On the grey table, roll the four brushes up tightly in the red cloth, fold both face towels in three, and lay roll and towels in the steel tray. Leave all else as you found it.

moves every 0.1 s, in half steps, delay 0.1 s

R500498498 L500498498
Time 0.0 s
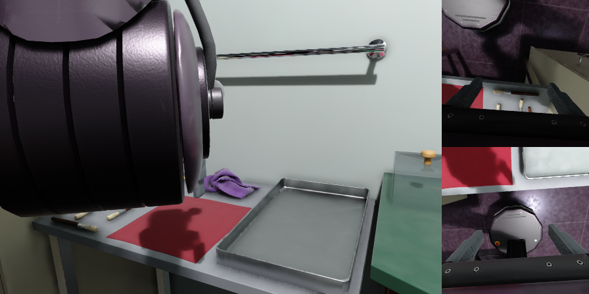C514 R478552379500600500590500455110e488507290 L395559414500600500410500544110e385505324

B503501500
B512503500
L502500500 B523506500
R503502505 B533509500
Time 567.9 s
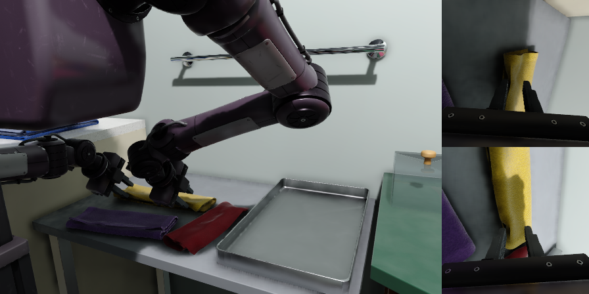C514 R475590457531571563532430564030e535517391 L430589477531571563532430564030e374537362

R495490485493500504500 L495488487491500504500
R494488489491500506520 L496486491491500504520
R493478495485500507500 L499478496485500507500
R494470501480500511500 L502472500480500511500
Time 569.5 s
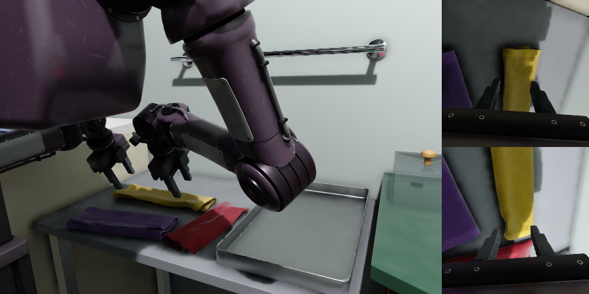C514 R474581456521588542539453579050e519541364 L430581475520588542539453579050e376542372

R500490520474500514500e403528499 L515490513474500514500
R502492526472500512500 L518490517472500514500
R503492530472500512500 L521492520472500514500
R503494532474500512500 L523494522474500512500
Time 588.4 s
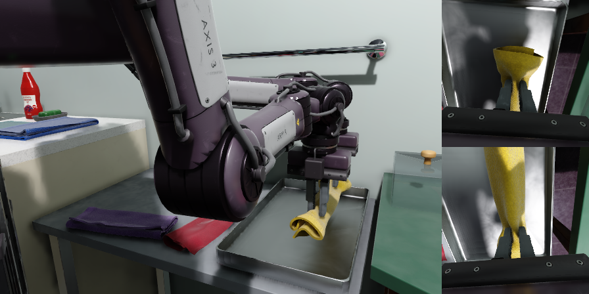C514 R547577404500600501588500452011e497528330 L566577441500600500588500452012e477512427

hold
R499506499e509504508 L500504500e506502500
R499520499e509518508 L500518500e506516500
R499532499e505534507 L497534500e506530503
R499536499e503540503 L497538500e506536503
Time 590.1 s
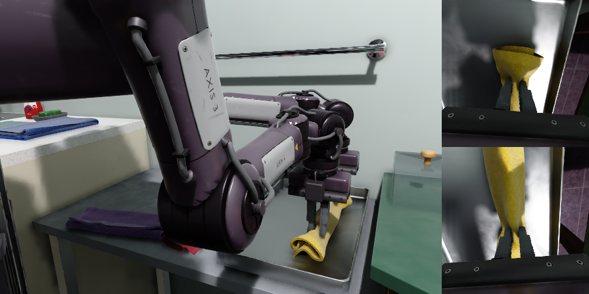C514 R547588403500600501587500451011e497537331 L567588441500600500587500451012e479520427

R505510494500502500500 L507508495500502500500
R508508494 L508508494
R508508494 L508506494
R508508494 L508506494
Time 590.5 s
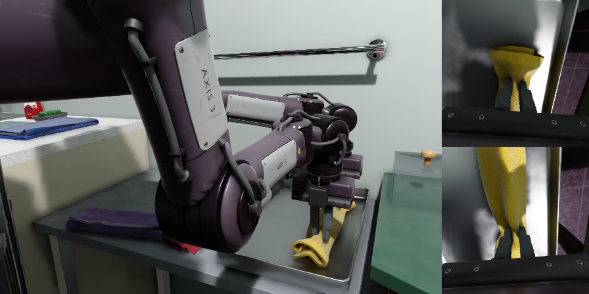C514 R549591402500600501587501450011e496537331 L569591440500600500587500450012e481518427

R507508493 L507506495
R505506494 L507506495
R505506494500502500506 L504508496
R505508494 L504506496
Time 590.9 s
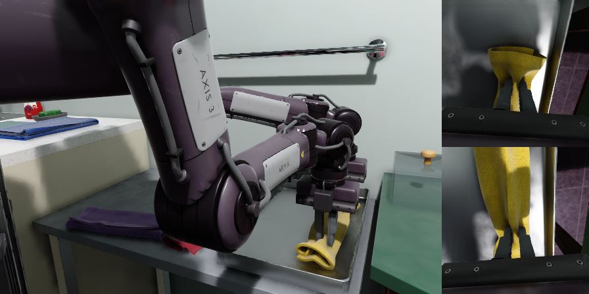C514 R551593402500600501587501450011e496537332 L571593439499600500587500450012e484515427

R505508494 L504506496
hold
R500504497499500499500
hold
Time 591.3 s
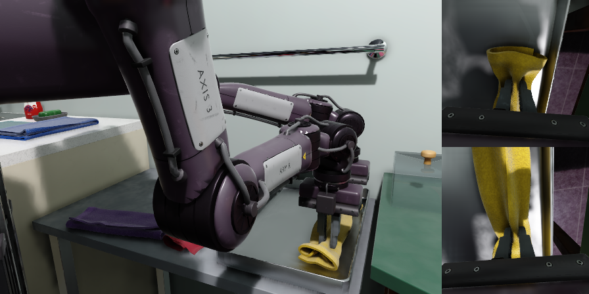C514 R552594401500600501586501450011e496537332 L572594439500600500587500450012e487512427

hold
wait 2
R499498499
hold
hold
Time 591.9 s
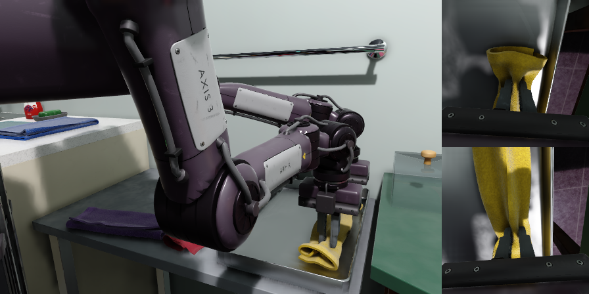C514 R552594401500600501587500450011e496537332 L572594439500600500587500450012e487512427

hold
hold
R499498499
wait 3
R499500499500500500510 L496500499501500499510
R499504499500500500509 L496502499501500499508
R499506499
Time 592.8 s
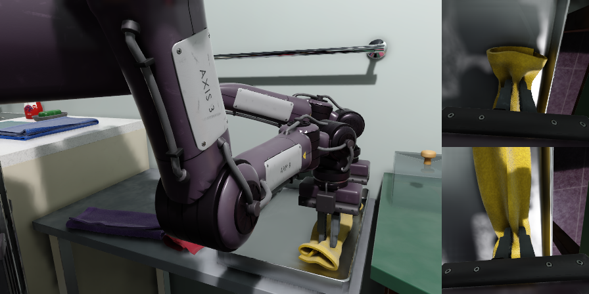C514 R552593401500600501587500450011e496537332 L572594439500600500587500450012e486513427

R498506496
hold
R499502499 L496502499
hold
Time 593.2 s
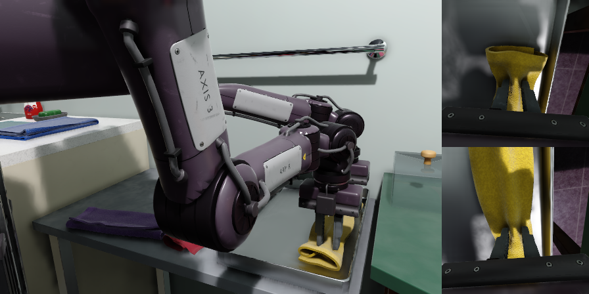C514 R552594401500600501587500450020e496537332 L572594439500600500587500450020e486513427

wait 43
R499502499500500500508 L496502499500500500508
hold
hold
hold
R497502497500500500508 L494502500500500500508
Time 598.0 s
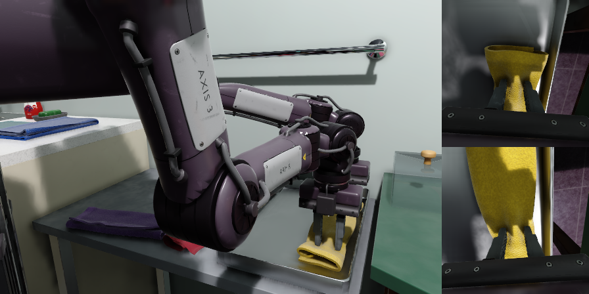C514 R552594401500600501587500450028e496537332 L573594439500600500587500450028e487512427

hold
R499502499500500500508 L493502499499500501508
L494502497
R497502500499500501504 L494502497500500500505
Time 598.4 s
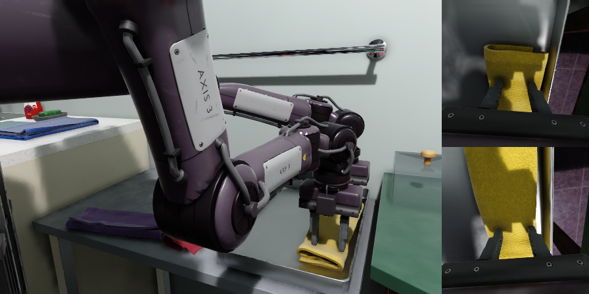C514 R552594401500600501587500450043e496537332 L573594439500600500587500450043e487512427

hold
R497502500500500500500
hold
hold
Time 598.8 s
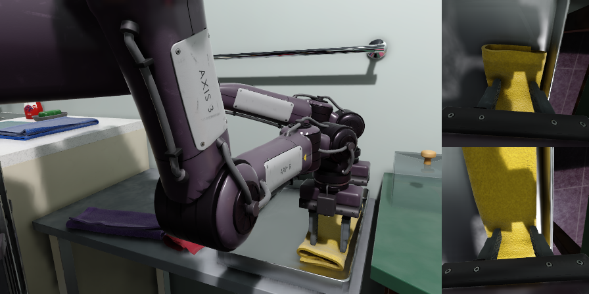C514 R552595401500600500587500450047e496537332 L573594438500600500587500450048e487512427

hold
R497498500 L494498500
R497486500e500482506 L494486500e504478501
R497468500e500464506 L496468499e504460501
R497454500e502456504 L496452499e504454501
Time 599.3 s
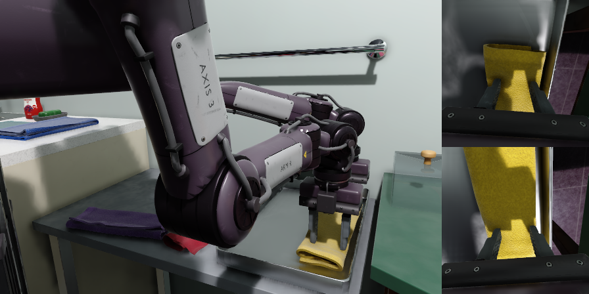C514 R552592401500600500587500450047e496536332 L572592439500600500587500450048e487511427

R499448499e503458503 L494448497e501456501
R499452499e504458504 L494454497e504454501
R499466499e500458508 L496464499e510448501
R499484499e498470509 L496480499e511458500
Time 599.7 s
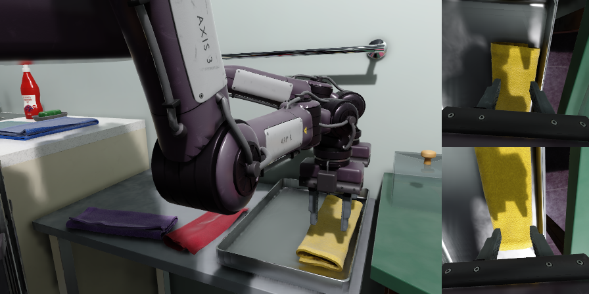C514 R552583401500600501587500450047e496527332 L572583439500600500587500450048e486503427

hold
hold
hold
hold
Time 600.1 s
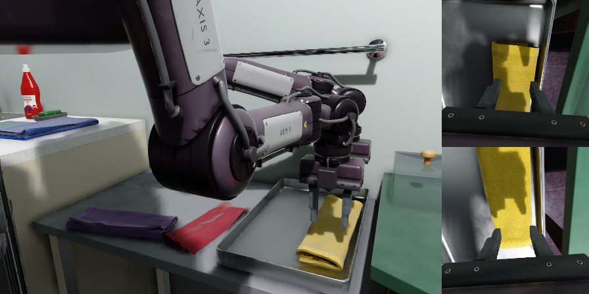C514 R552581401500600500587500450047e496523332 L572581439500600500587500450048e487499427

hold
B498500505
B495501515
B491503527
R496496502 B487504538
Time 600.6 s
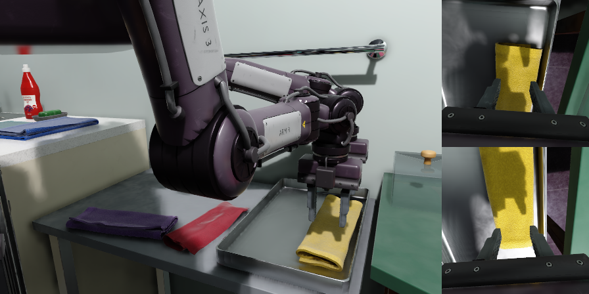C514 R551581402500600501588501452047e495523333 L570581441500600500588500452048e484499427

B483504549
B480505558
L496496498 B477505565
B475506571
